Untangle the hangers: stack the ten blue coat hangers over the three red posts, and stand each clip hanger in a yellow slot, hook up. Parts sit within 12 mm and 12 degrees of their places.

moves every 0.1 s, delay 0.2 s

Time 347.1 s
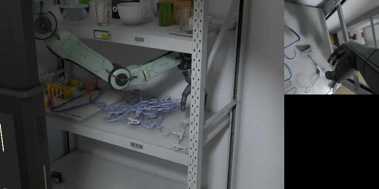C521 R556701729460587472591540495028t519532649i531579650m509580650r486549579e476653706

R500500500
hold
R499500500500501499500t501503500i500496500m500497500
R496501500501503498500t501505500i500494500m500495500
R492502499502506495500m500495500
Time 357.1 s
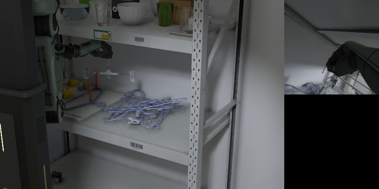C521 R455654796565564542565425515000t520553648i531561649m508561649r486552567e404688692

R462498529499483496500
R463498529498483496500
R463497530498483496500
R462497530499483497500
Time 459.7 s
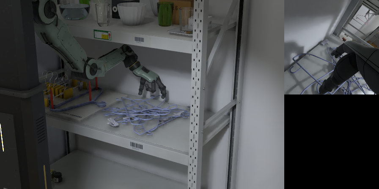C521 R515709803510599510591495459114t520489648i530622650m508623650r487548580e438654731

Re501517501
Re501514502
R500501500e501511502
R500501500e500507501
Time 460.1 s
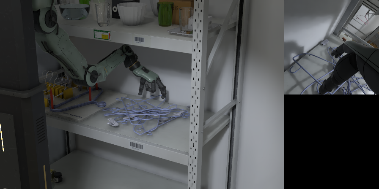C521 R515709803510599510591495459114t520489648i530622650m508623650r487548580e438661731

Re500504501
hold
hold
R500501500
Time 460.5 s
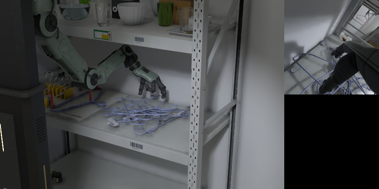C521 R515709803510599510591495459114t520489648i530622650m508623650r487548580e438664731

R501507500500501500500
R501513501
R502520502
R502525503
R502520502
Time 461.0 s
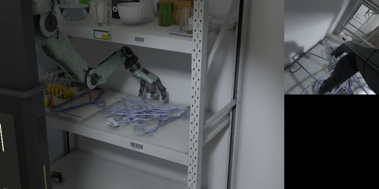C521 R515713804510599510591495458114t520489648i530622650m508623650r487548580e439663732

R501511501
R501505500
hold
hold
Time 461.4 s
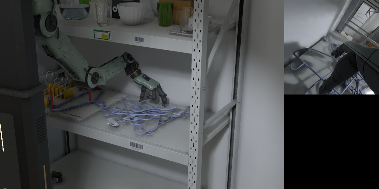C521 R516721805510599510591495458114t520489648i530622650m508623650r487548580e439662733

hold
Rt500503501i500500499m500498500
Rt500507501i500497500m500495500
Ri500498499m500495500
Ri501502498m500495500
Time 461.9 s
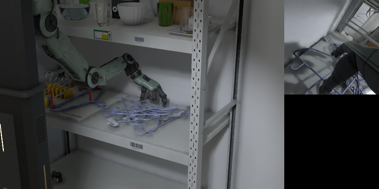C521 R516721805510599510591495458110t520491649i530619651m508622650r487548580e439662733

Rt500497500i501508498m500495500
Rm500495500
Rm500495500
Rt500499500m500495500
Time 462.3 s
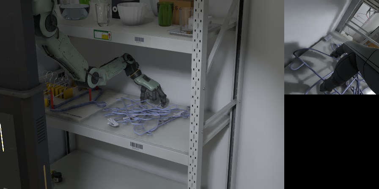C521 R516721805510599510591495458105t520493649i531619651m508615650r487548580e439662733

Rm501500500
Rt500510502i499496501m500497500r500500499
Rt500520504i499491503m500493500r500500496
Rt500525503i499489502m500487499
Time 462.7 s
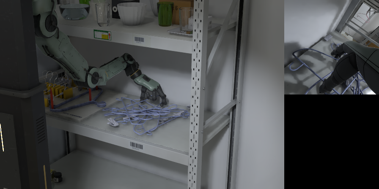C521 R516721805510599510591495458107t520491649i531623650m508612650r487548580e439662733

Ri500490502m500488499r500500496
Rm500489499r500500497
Rt501521502r500500497
Ri499494501m500493500r500501497
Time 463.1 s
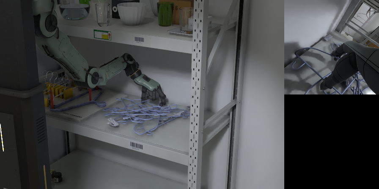C521 R516721805510599510591495458094t519498650i531616652m508607650r487548575e439662732

Rr500501497
hold
Rr500501497
hold
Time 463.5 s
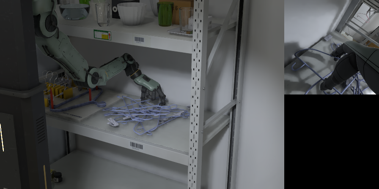C521 R516721805510599510591495458094t519497650i530616652m508606650r487549571e439662732

hold
R501496498502501500500r500502499
R503491495505502499500
R505486491509503498500
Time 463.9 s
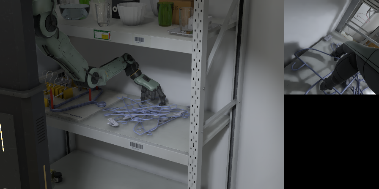C521 R516721805510599511591496458094t519497650i530616652m508606650r487550568e439663732

R507482489511504497500
R511484487509505497500
R515488487506507498500
R517491487504508498500
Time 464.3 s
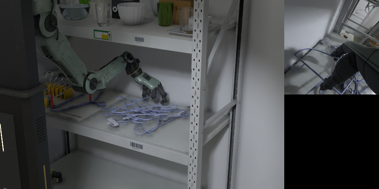C521 R519714801514596524588498453094t519497650i530616652m508606650r487552568e438669724

R520492486502509498500
R520493485502510498500
R519493486502509499500
R519495486501508499500
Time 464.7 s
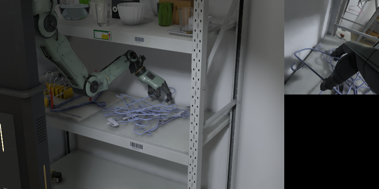C521 R527710795521594527581499442094t519497650i530616652m508606650r487552568e441668723

R520495487500508499500
R520496487500508499500
R519497488500508500500
R519498488500508500500
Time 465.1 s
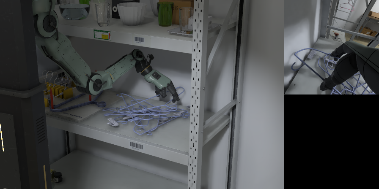C521 R537707789526593526573499432094t519497650i530616652m508606650r487552568e445666724

R520497487501508500500
R521498487501508500500
R522497487500508500500
R521497487500508500500
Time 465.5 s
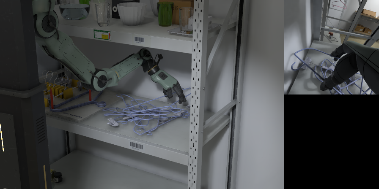C521 R545707783529593524564500423094t519497650i530616652m508606650r487552568e451661725

R520497487500507500500
R519496487500506501500
R518495488500506501500
R514495491499505501500t502521502i499494501
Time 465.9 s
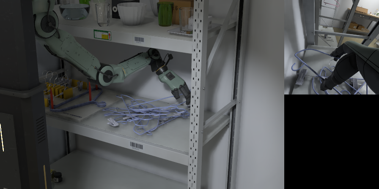C521 R555706777531593521555500416094t519497650i530616652m508606650r487552568e458655727

R509497493499503501500
R504499496
R501499499
hold
